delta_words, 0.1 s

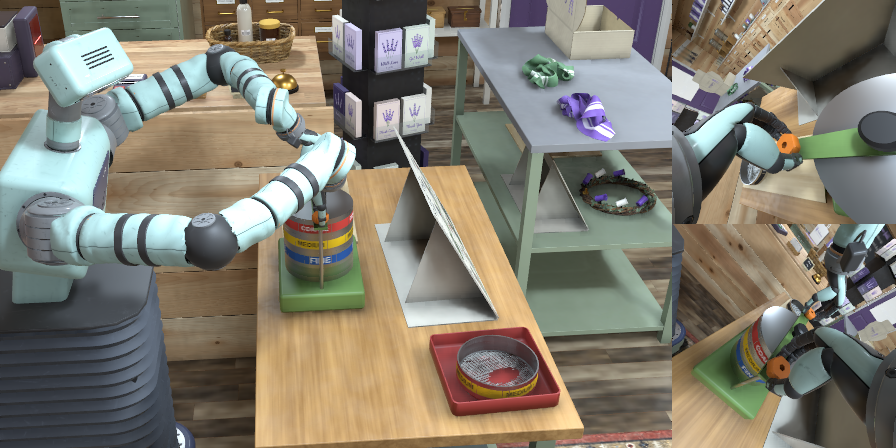R -39 842 1462, 0 100 -1, -11 1 99, 27, tips 12 20 104, 18 60 105, 4 60 105. L -53 842 1657, 0 100 0, -80 0 -61, 27, tips 13 -20 104, 17 -59 105, 3 -60 105. Base. Camera 1847, 0 51 86, 100 1 0

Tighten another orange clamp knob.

R left 1 up 1 away 1 cw 27 tipright 1 close 15t501512497i499492498m500498499 L left 1 up 1 away 1 cw 27 close 16t501485495i500510497m500505499 B500500500
